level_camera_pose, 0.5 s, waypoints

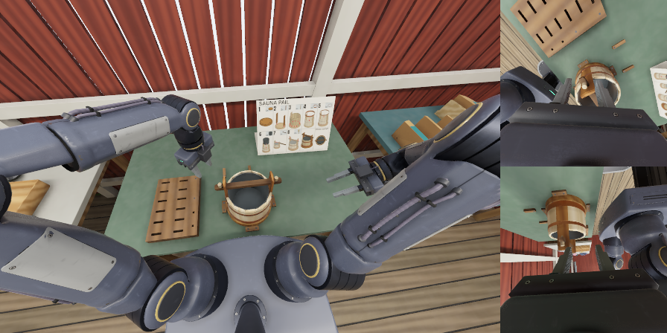R 279 496 264, -82 57 -11, 13 0 -99, 45. L -158 465 319, 1 100 0, 49 0 87, 45. Base. Camera 771, 0 82 57, 100 0 0
R570624316418557489513500401045 L460616330501600500549500587045 B500500500

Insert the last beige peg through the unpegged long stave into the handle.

R570624316418557490513500401045 L436618328500600500567500574045
